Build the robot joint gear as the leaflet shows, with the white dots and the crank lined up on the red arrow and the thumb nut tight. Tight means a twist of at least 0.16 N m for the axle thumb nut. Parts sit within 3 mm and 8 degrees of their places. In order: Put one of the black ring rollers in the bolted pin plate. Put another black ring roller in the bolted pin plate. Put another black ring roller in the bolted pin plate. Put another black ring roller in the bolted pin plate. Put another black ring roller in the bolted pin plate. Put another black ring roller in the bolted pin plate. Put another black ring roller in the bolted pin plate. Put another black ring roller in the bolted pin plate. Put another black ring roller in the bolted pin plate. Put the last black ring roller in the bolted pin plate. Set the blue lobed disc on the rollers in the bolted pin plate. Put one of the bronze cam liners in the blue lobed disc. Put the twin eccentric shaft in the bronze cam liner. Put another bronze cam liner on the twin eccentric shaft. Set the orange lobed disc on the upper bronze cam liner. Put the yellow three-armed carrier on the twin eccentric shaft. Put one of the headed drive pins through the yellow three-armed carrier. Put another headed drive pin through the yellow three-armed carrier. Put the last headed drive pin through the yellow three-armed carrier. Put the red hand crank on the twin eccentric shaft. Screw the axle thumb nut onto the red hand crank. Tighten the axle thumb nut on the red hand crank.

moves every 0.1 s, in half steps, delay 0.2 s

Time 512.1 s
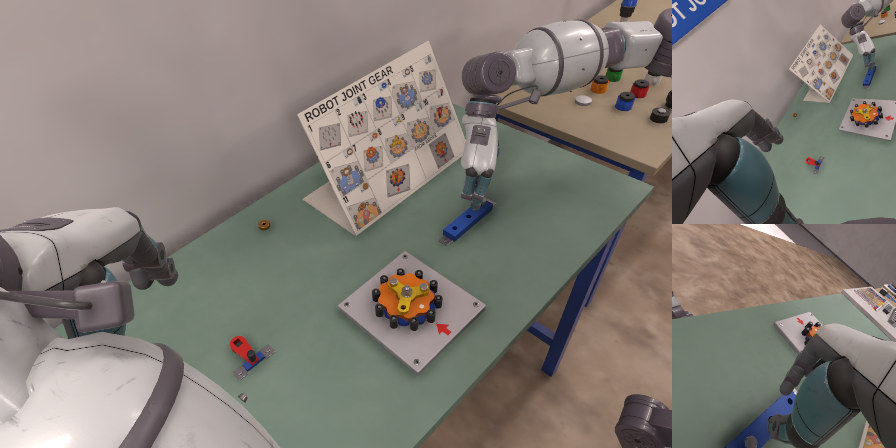C544 R560684455499600499463498407016t522533653i523583655m509555593e675635508 L449584304500600500508500400119t521514652i530370654m506370654e512614249

R507518511501502498500
hold
hold
R500500500
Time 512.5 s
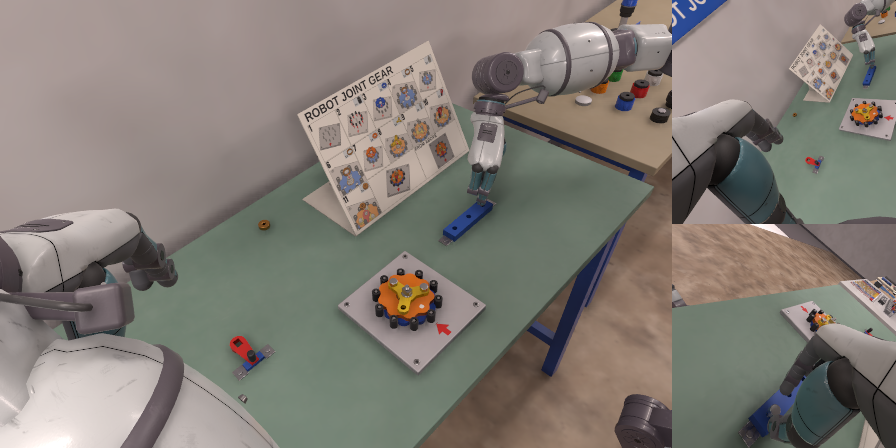C544 R562689459500600499460499408016t522533653i523583655m509555593e679637508 L449585304500600500508500400119t521514652i530370654m506370654e512614249

R499512502
R499532504501500498500
R499536504
hold
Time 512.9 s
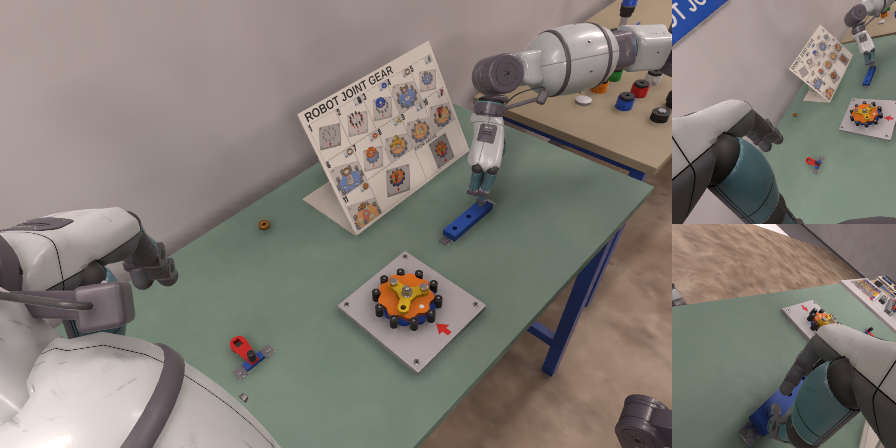C544 R562691459500600500461500408016t522533653i523583655m509555593e678638508 L449584304500600500508500400119t521514652i530370654m506370654e512614249

hold
R501498498
hold
hold
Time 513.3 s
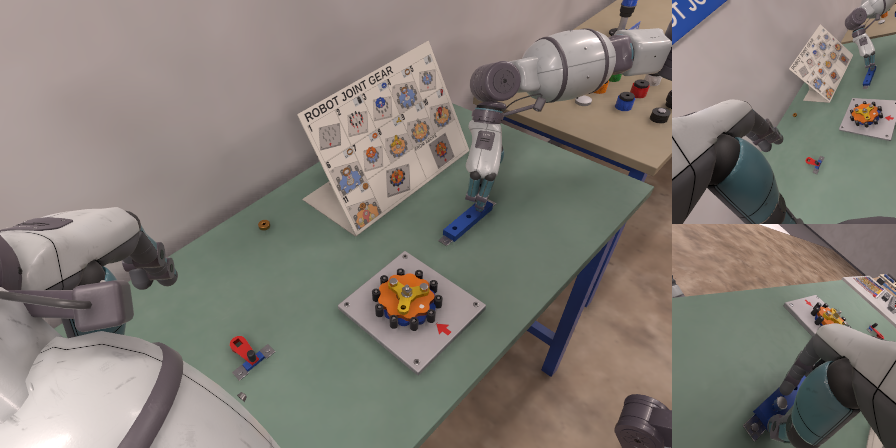C544 R562694459500600500461500408016t522533653i523583655m509555593e678639508 L449584304500600500508500400119t521514652i530370654m506370654e512614249

Rt500502500i500499500
Rt500505500i500495500
hold
Rt499504500i500495500
Rt500504500i501495500
Rt500504500i501495500
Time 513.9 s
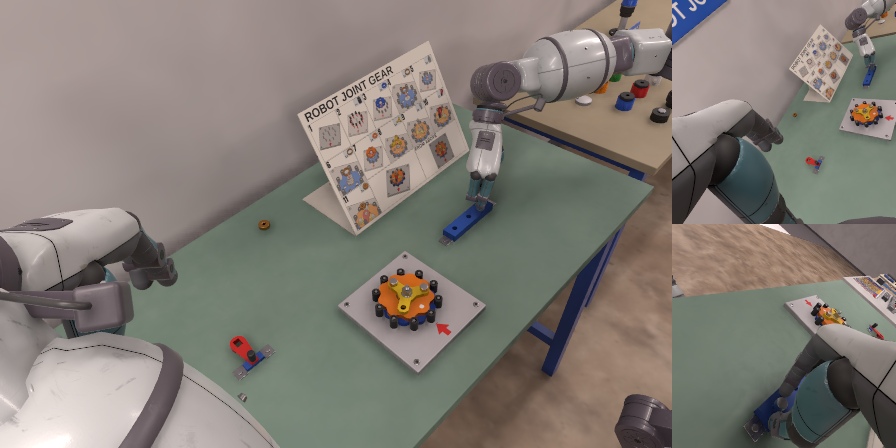C544 R562694459500600500461500408009t522537653i523579655m509555593e678639508 L449584304500600500508500400119t521514652i530370654m506370654e512614249

Rt500504500i501495500
Rt500504500i500495500
Rt500502499i500498499
Rt501507498i501493498m500500497
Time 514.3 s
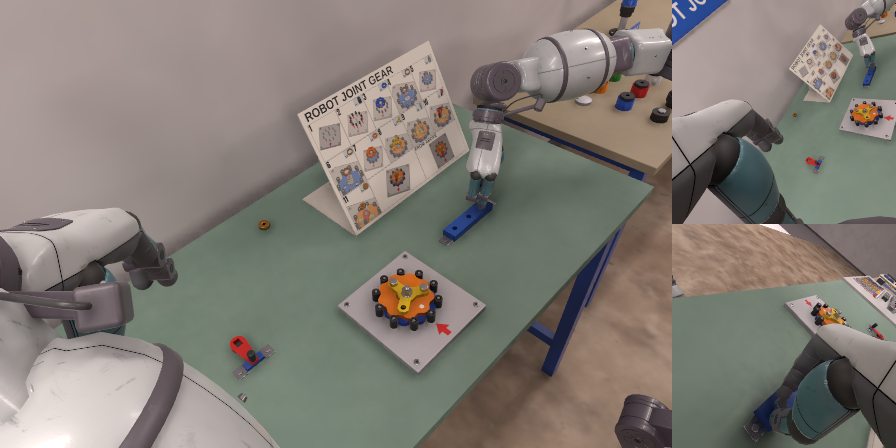C544 R562694459500600500461500408003t522541653i524574655m509555593e678639508 L449584304500600500508500400119t521514652i530370654m506370654e512614249

Rt501511496i502489496m500499496
Rt501512496i502488496
Rt501513497i502487496m500500496
R500492500t501512497m500500496
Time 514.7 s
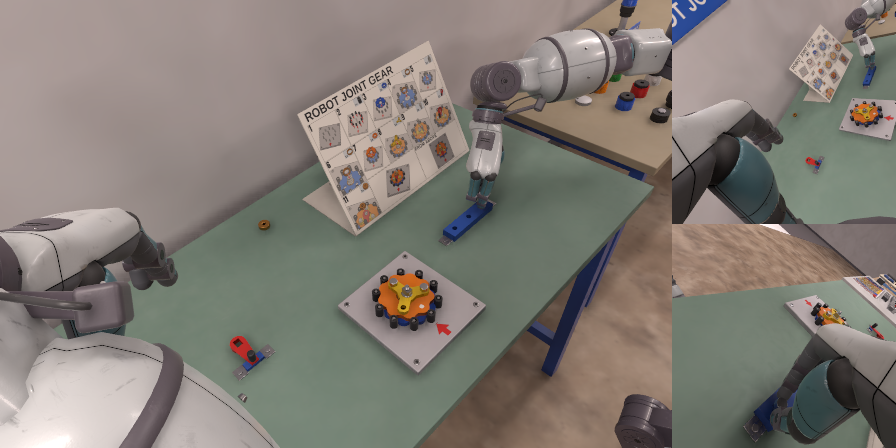C544 R562694459500600500461500408001t522542653i524573655m509554590e678639508 L449584304500600500508500400119t521514652i530370654m506370654e512614249

R500484500i502488496m500500496
R500476500m500500496
R500474500e498484499
R500476500m500500496
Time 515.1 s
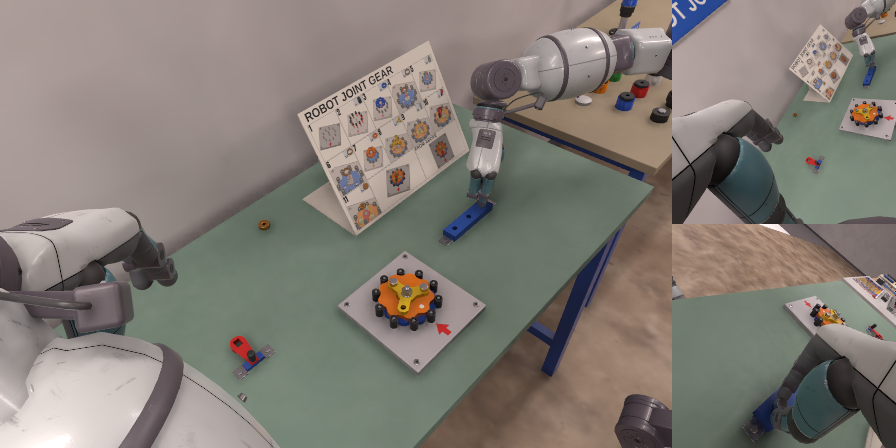C544 R562692459500600500461500408001t521542653i524573655m509554585e678638508 L449584304500600500508500400119t521514652i530370654m506370654e512614249

R498476499
R492468488500506500500t502512496m500500497
R479458472500514500500
R455466439501534498500m500501498e472470500
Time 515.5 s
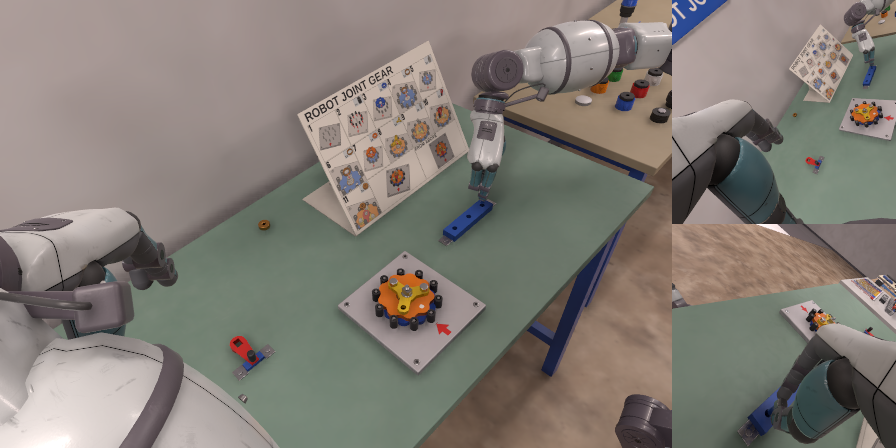C544 R562686459500600500460500408001t521542653i524573655m509554581e678636508 L449585304500600500508500400119t521514652i530370654m506370654e512614249

R434478408501554498500e451462496
R425486393502560501500e443456494
R427486394500558503500e435450490
R430486400499556504500e423444483
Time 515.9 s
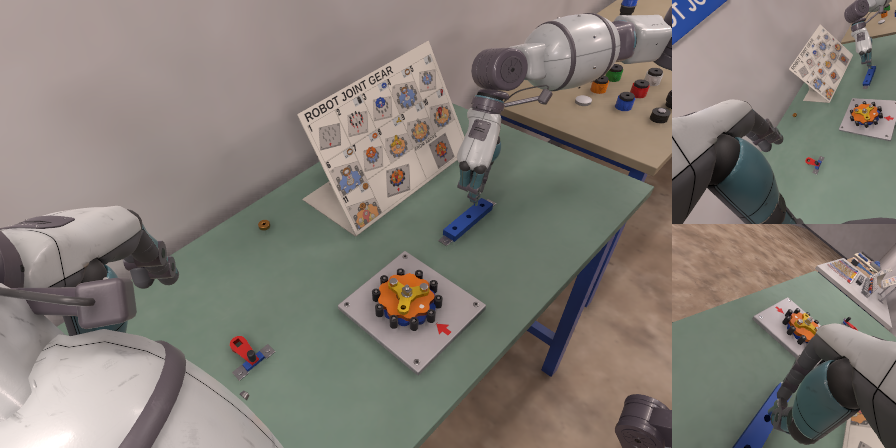C544 R552680445502600501436502423001t521542653i524573655m509555579e668628507 L449584304500600500508500400119t521514652i530370654m506370654e512614249

R434488405499556504500e414438475
R435490406500554503500e406434468
R433488402500554503500e386464464
R432488401502554504500e372500463
